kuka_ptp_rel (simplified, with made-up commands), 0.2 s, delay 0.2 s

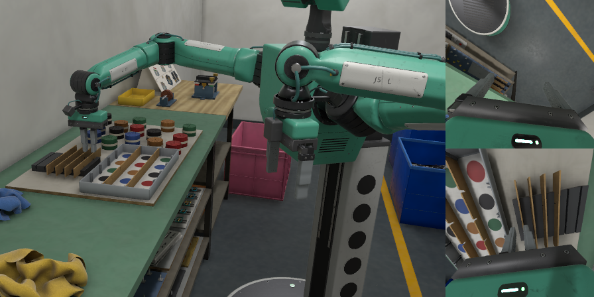R joints 97 42 -107 85 -83 79 -21, 667 -272 85, -1 0 -100, 89 -46 -1, 17. L joints 32 108 -16 126 112 -94 30, 357 466 268, 0 0 -100, 0 100 0, 110. Torso joints 572. Base. Camera 726 1153 594, -32 -89 -34, -95 32 5

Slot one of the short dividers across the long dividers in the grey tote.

L: PTP_REL {A1 -0.04, A2 -0.02, A3 0.05, A4 -0.02, A5 -0.01, A6 -0.02, A7 0.01}
